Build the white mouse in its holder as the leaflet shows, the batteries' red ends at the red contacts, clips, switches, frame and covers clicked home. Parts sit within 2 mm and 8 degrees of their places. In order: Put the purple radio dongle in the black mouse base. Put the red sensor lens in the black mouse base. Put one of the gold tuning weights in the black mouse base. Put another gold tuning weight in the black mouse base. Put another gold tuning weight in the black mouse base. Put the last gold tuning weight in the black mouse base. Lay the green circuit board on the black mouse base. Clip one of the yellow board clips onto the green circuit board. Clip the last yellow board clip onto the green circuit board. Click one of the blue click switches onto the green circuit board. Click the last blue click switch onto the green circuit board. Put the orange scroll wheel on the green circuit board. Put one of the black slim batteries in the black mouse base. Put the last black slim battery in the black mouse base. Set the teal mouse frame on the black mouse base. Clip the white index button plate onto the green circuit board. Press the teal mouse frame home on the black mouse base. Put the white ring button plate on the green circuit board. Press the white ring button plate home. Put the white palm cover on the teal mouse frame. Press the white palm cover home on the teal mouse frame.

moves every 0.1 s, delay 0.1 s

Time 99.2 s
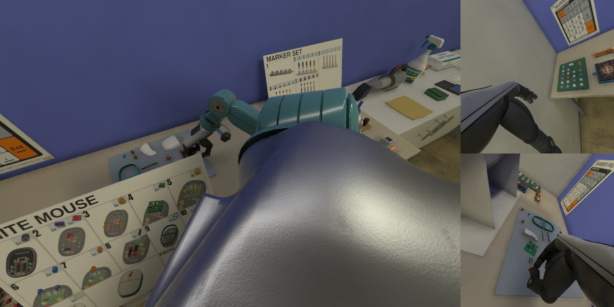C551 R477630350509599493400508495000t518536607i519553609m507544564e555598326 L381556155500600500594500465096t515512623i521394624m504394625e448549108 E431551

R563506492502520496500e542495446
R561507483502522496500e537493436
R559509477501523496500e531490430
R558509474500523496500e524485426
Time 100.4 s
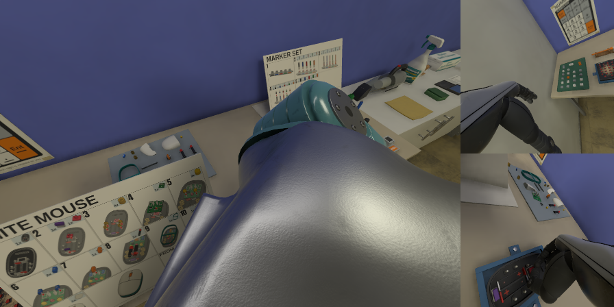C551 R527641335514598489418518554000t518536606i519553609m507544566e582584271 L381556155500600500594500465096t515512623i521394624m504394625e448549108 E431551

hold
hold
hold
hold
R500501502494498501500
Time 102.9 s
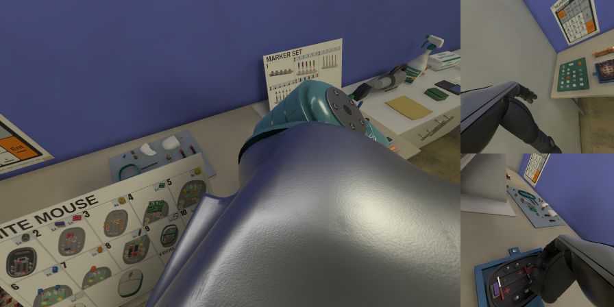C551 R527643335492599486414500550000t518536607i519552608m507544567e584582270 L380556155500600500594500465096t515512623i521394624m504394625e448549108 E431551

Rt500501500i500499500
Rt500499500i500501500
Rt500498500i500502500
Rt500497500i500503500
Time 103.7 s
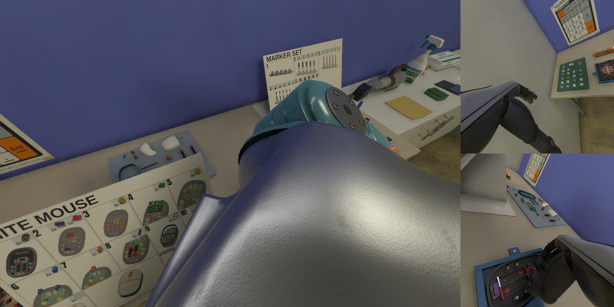C551 R527643335492599486414500550005t518531607i519559608m507544570e584582270 L380556155500600500594500465096t515512623i521394624m504394625e448549108 E431551

Rt500501500
Rm500500501
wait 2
R499490500
R494481501501497500500
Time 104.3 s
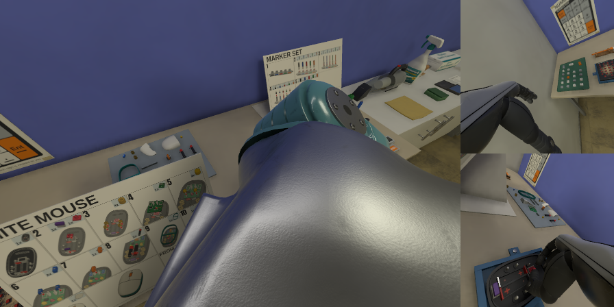C551 R527643335492599486414500550005t518532606i518561608m507544574e584582270 L380556155500600500594500465096t515512623i521394624m504394625e448549108 E431551

R477483503501488499500
R458490505501479499500
R444493507502472499500
R438493508503468500500
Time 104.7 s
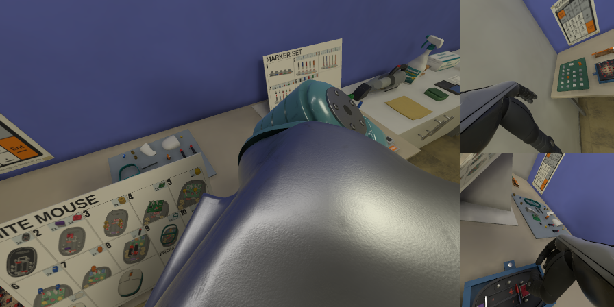C551 R517637337495599486406500535005t518532606i518561608m507544574e585583281 L380556155500600500594500465096t515512623i521394624m504394625e448549108 E431551

R436493506503466500500
R435494503502466500500e461514580
R434495498502465501500e451510574
R435497494503463502500e443504567
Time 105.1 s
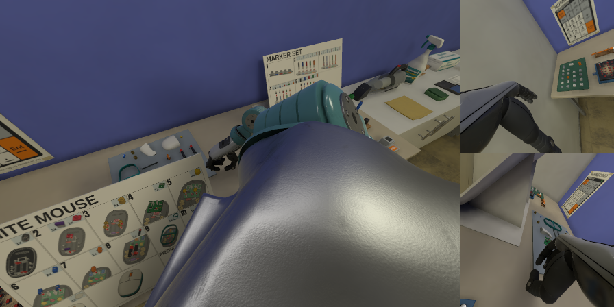C551 R490634339502599489401501486005t518532606i518561608m507544574e574589314 L380556155500600500594500465096t515512623i521394624m504394625e448549108 E431551

R439500488503463502500e438502555
R443502484502464502500e434504541
R444504479502464503500e428508526
R443505474502462504500e422512511
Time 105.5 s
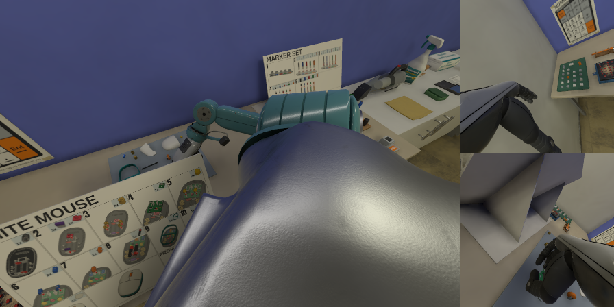C551 R464634334505600496422501437005t518532606i518561608m507544574e547591339 L380556155500600500594500465096t515512623i521394624m504394625e448549108 E431551

R445506471501463504500
R450506471501466503500
R461505476501473503500
R473503483500481502500
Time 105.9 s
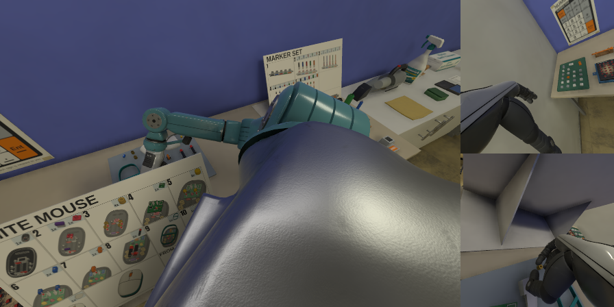C551 R442637323502600500466500406005t518532606i518561608m507544574e515595340 L381556155500600500594500465096t515512623i521394624m504394625e448549108 E431551

R486501491500490501500
R495500497500497501500
hold
R500500500
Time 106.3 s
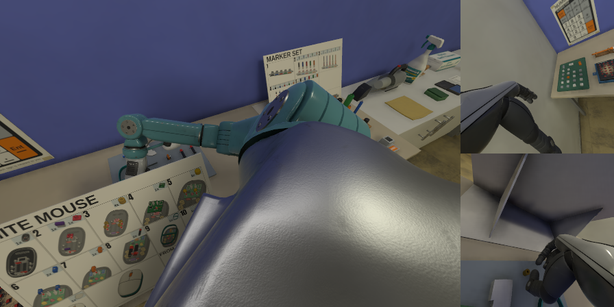C551 R434638318500600500484500401005t518532606i518561608m507544574e504595338 L381556155500600500594500465096t515512623i521394624m504394625e448549108 E431551

hold
hold
hold
R501506500t500496500i499504500
R501511500
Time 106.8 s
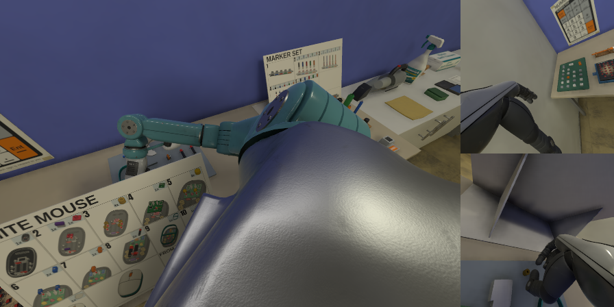C551 R434638318500600500484500401005t518532606i518561608m507544574e504595337 L381556155500600500594500465096t515512623i521394624m504394625e448549108 E431551

R501513500
R500512500
R500511500
R500509500
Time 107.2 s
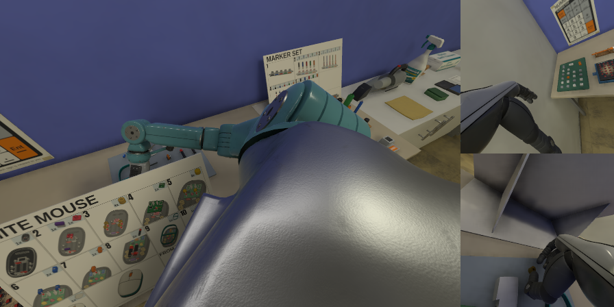C551 R434643318500600500484500401011t518529606i517565608m507544574e504596336 L381556155500600500594500465096t515512623i521394624m504394625e448549108 E431551

R500506500
hold
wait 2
Rt500505500i501494500
hold
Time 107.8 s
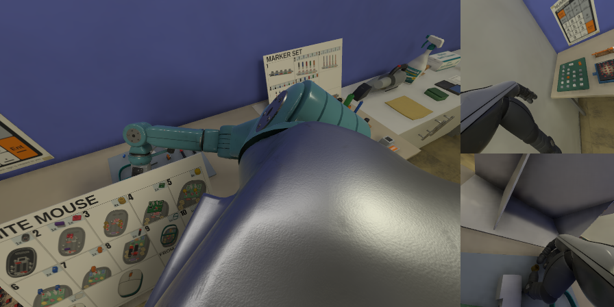C551 R434646318500600500484500401011t518529606i517565608m507544574e504596336 L381556155500600500594500465096t515512623i521394624m504394625e448549108 E431551

Ri501494500
Ri501494500
Rt500501500i501494500
Ri500497499
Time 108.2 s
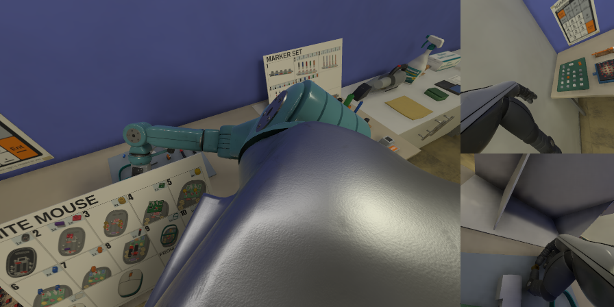C551 R434646318500600500484500401003t518533607i519558609m507544574e504596336 L381556155500600500594500465096t515512623i521394624m504394625e448549108 E431551

Rt500500499i500499498
Rt500503497i500497497m500500497
hold
Rt501504498i501495498m500500497
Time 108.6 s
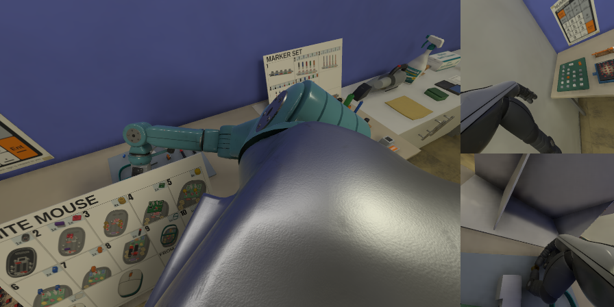C551 R434645318500600500484500401002t518533606i519556608m507544573e504596336 L381556155500600500594500465096t515512623i521394624m504394625e448549108 E431551

Rm500500497
Rm500500497
Rm500500497
Rm500500497
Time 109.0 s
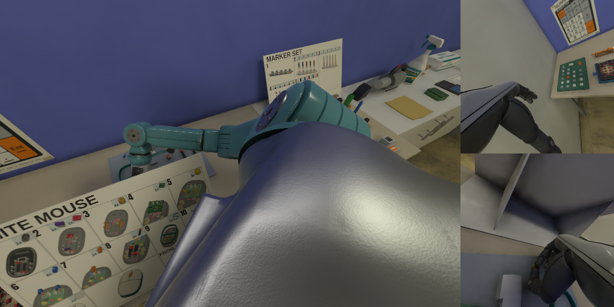C551 R434646318500600500484500401001t518534606i519556608m507544569e504596336 L381556155500600500594500465096t515512623i521394624m504394625e448549108 E431551

hold
R500495500t500503498m500500497
R500488500
R501482501
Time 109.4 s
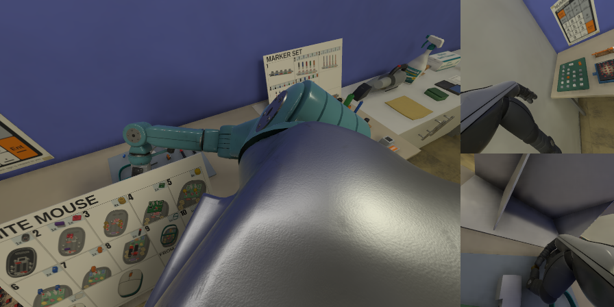C551 R434645318500600500484500401001t518534606i519556608m507544566e504596336 L381556155500600500594500465096t515512623i521394624m504394625e448549108 E431551

R503480502500501500500i501494497m500501498
R510483506500504500500
R521488512499508500500
R534492520499513500500
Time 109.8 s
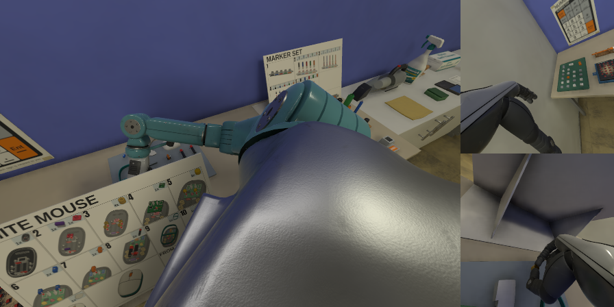C551 R436637320500600500481500402001t518534606i519556608m507545563e507595339 L381556155500600500594500465096t515512623i521394624m504394625e448549108 E431551

R544493526499516500500
R550493528499518500500
R553494526499519501500e568484504
R554497520500519501500e568484494
